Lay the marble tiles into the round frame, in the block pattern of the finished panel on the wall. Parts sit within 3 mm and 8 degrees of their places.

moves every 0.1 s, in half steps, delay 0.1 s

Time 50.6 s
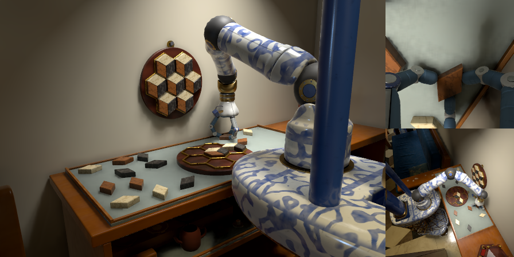C514 R533585559500600500456500590040t500472633i524514633m476514632e521488487

Rt500504498i496498498m503498498
hold
R500498500m502498499
R500492500t500503499i498497499
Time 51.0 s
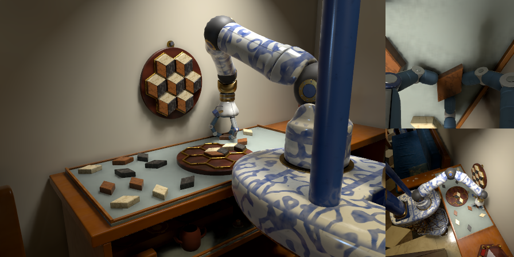C514 R533585559500600500456500590038t500472632i523514633m477514632e521488487

R500484500
R500470496
R500458489500502500500e492478482
R500454474500512500500
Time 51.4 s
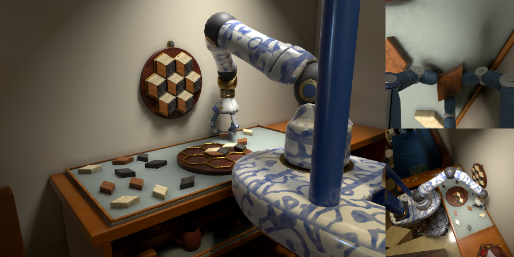C514 R533580559500600500456500590038t500472633i523514633m477514632e521486486

R499458456500522500500
R498470436500532500500i497497498m503498499
R498482421498536499500t500504498m503498498
R499490413499538497500i496497497
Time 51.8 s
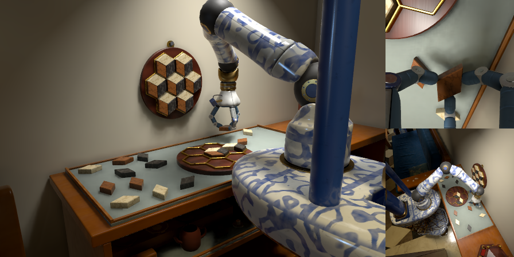C514 R533573548499600501474499596038t500472633i523514633m477514632e517477477

R499496413499540497500i496497498m503497498e476468434
R499498413498540499500e477474434
R497500412498540499500e482474434
R497500412498538499500e486474434
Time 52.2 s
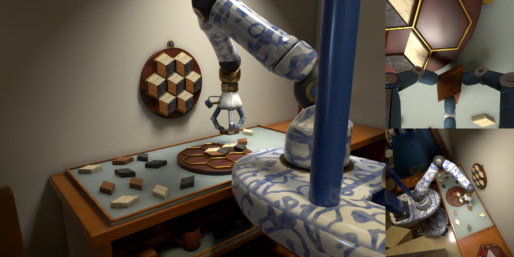C514 R533572529500600501503499600038t500473632i523514632m477514632e513469463

R499500413498538499500e488476434
R499502424500538500500e490482442
R499506435500536500500e490490450
R499510450498528499500
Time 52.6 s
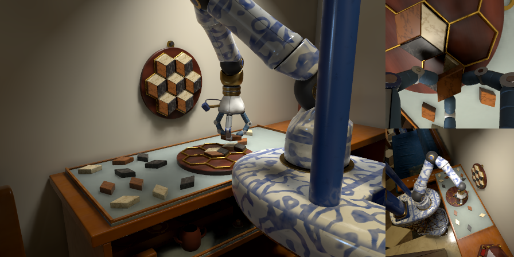C514 R532573511500600501531499595038t500473632i523514632m477514632e511464449

R500508468498518499500
R500506485498510499500
hold
hold
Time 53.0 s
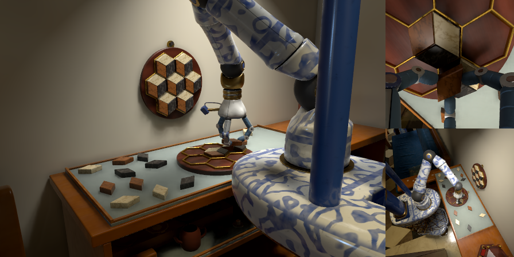C514 R532574505500600500542500591038t500473632i523514632m477514632e509463443

hold
R500506500499500502500
R499514497
R499516497501500503500
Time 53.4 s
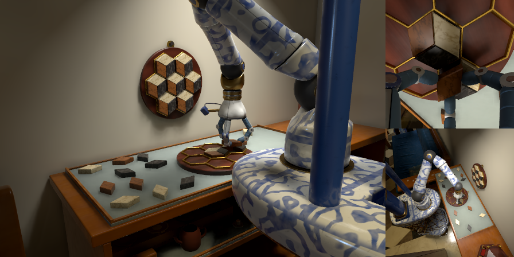C514 R532576505500600500542500591038t500473632i523514632m477514632e509464444

R500512500i497496498
R501510503
R501508507t500503499i498497498m502498499
R502504505t500501500i499499500m501499500
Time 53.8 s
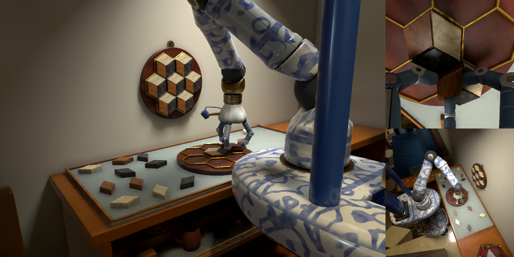C514 R532578505499600500542500591038t500473632i523513632m477514632e509465446

R501502503t500499500i500501500m499500500
Rt500499500i501501500m499501500
Rt500498500i502501500m498501500
R500498500t500497500i504502500m497502500
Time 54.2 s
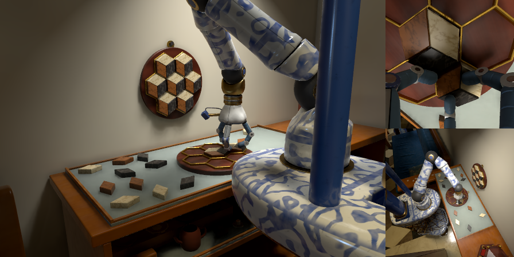C514 R532579506499600500542500591039t500471633i524514632m477514632e509465447

R501494498m497502500
R501486498
R500478500
R500482500m499500500
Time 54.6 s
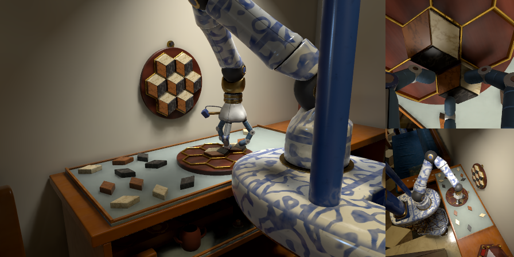C514 R532577505499600500542500591046t500469633i527516633m474516632e509464446

hold
hold
hold
R520494515500490500500
R542488530500482500500
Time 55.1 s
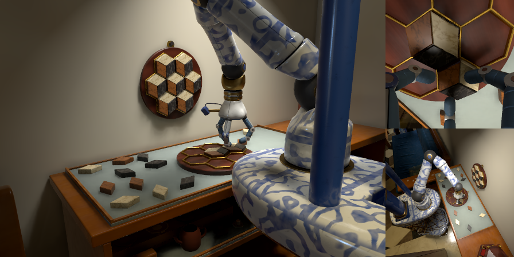C514 R532575505499600500542500591047t500469633i527516633m473516632e510463445

R563486546500474500500e524498551
R578486556501468498500
R589492561499466497500
R591498564500466500500
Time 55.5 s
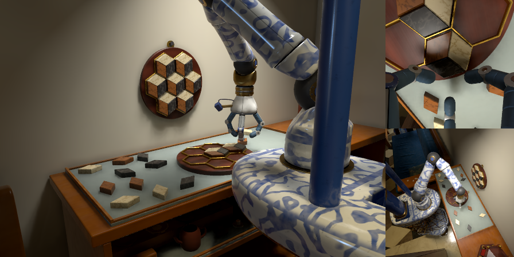C514 R545573514499600500525500597047t500469633i527516633m473516632e516462456

R591500564501466498500e546512577
R589498561501466498500e544518572
R588500560501466498500e550520568
R591500562503466499500e557520567
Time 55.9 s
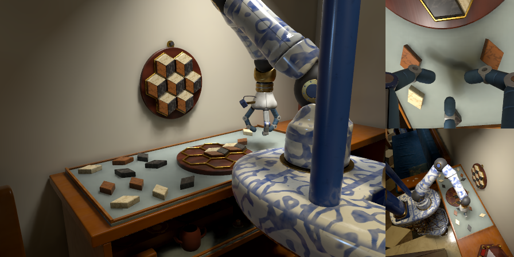C514 R564572528499600499499501600047t500469633i527516633m473516632e526465473

R589500561502466501500e560522564
R586502559500466500500e562526560
R579510555503468499500e558528552
R569518548503470499500
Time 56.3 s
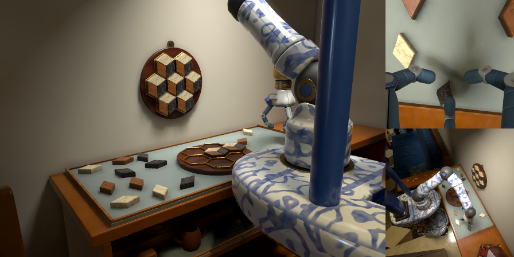C514 R583573541499600499474501596047t500469633i527516633m473516632e539470487

R549522533503476499500
R532522522503482499500
R515512511
R505504504500498500500
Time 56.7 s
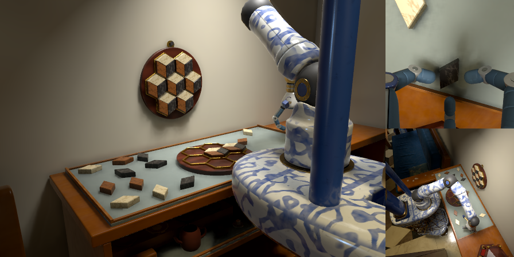C514 R595577549500600500456500590047t500469633i527516633m473516632e548475495

hold
hold
R497514497500502500500
R497530497500504500500
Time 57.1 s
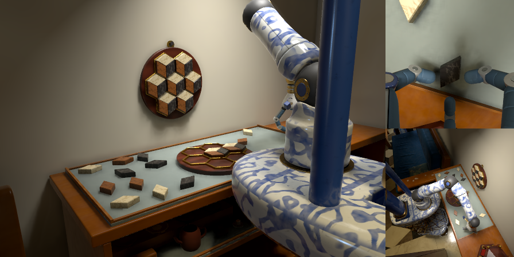C514 R596577549500600500455500589047t500469633i527516633m473516632e549476495

R498534499
R500528500502502501500
R498520499
R500512500t500502500i498498500m502499500
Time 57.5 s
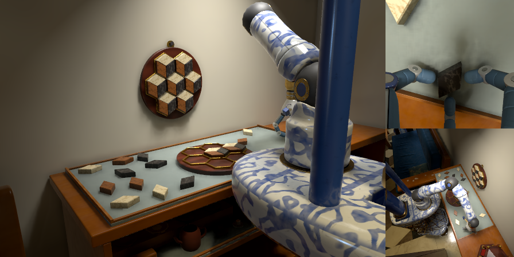C514 R595584549500600500457500590047t500469633i527516633m473516632e549479497

Rt500504500i496497500m504498500
hold
Rt500503500i496498500m504498500
Rt500501500i499500500m504497500
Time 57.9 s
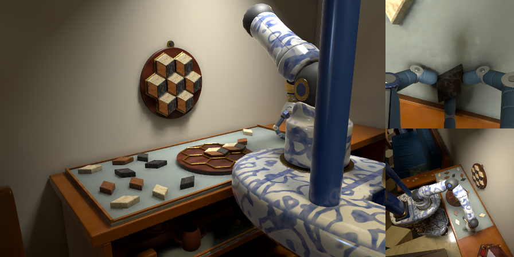C514 R595585549500600500457500590041t500472633i525514633m476514632e549480498

Rt500502499i498499499m501499499
Rt500505498i495497498m504498498
hold
Ri496497498m504497498
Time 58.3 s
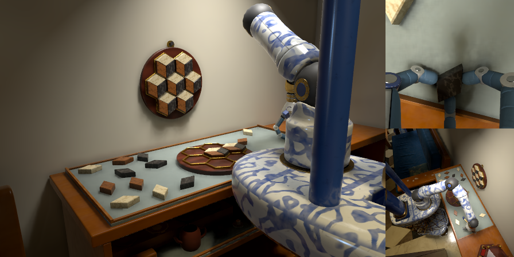C514 R595585549500600500457500590038t500472633i523514633m477514632e549480498

R500492500
R499484497
R496470494i496496498e488488488
R491460490500498500500e484478480
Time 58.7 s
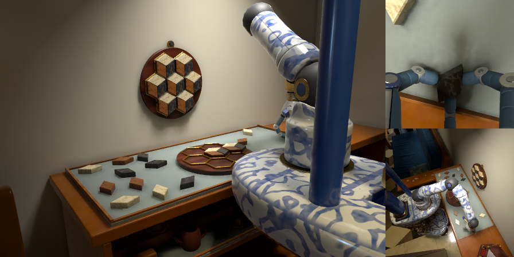C514 R595584549500600500457500590037t500473633i523514633m477514632e549479497

R479454478500486500500
R464456461498474499500
R447466441498464499500
R433478427501458498500
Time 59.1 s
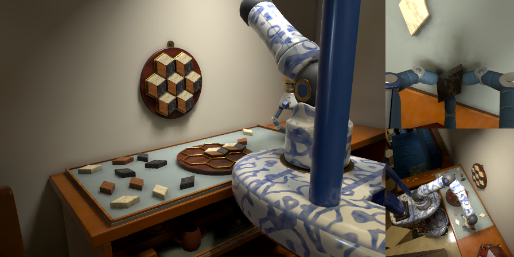C514 R590575544500600500448500586037t500473633i523514633m477514632e545471490

R427488420500454500500e469442429
R425496419498454499500
R425500421498454499500
R425500419498454499500
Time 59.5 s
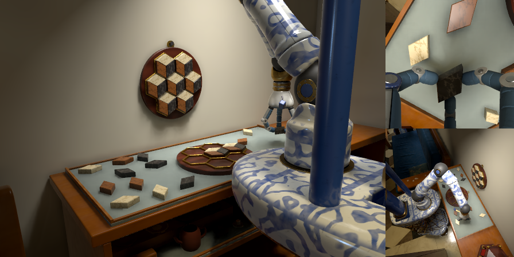C514 R575572527500600501423500564037t500473633i523514633m477514632e539458475

R427500420497454501500
R425500419497454501500e496466431
R425498419498456499500e496470431
R426500422500456500500e503472436
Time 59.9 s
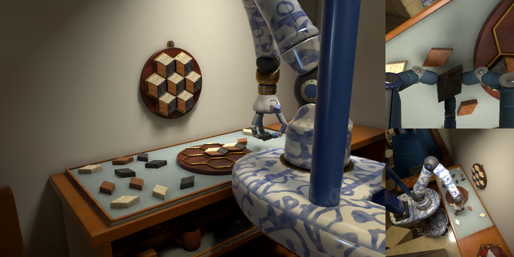C514 R561572512500600501407500538037t500473633i523514633m477514632e539449460

R434504429499456502500
R444510438497460501500
R460512455498468499500
R473512471500478500500
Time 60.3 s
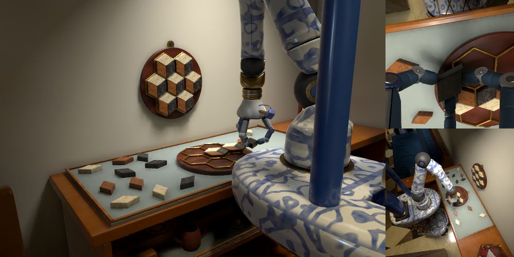C514 R545574494500600500400500502037t500473633i523514633m477514632e539444449

R486506486499488502500
hold
hold
hold
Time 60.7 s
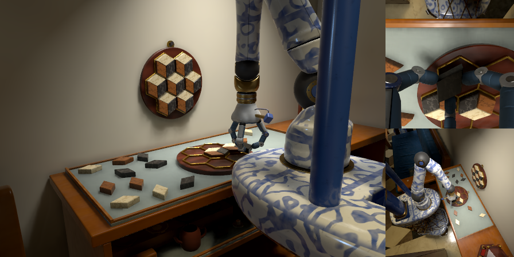C514 R541575491500600500400500491037t500473633i523514633m477514632e539444447

R497510501499502502500
R496520500
R497520501499502502500
R500516500
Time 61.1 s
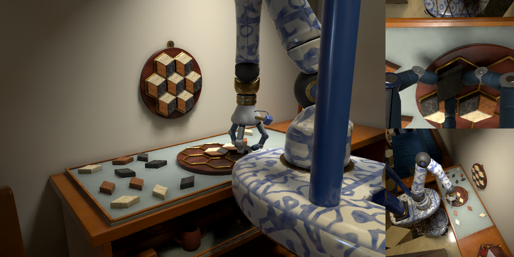C514 R541577491499600500400499492037t500473633i523514633m477514632e539445450

R503512499
R503508499t500503499i498497499m502497499
R502504501t500501500i499499500m501499500
R502502501t500499500i501500500m499500500
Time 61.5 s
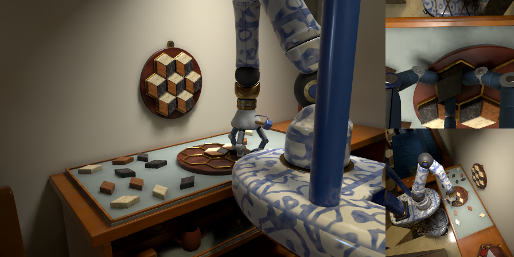C514 R541580491499600500400499493037t500473633i523514633m477514632e538446453

Rt500499500i501501500m499501500
R500496500t500498500i502501500m498501500
R500480500t500498500i502501500m498501500
R503466499t500497500i503502500m497502500
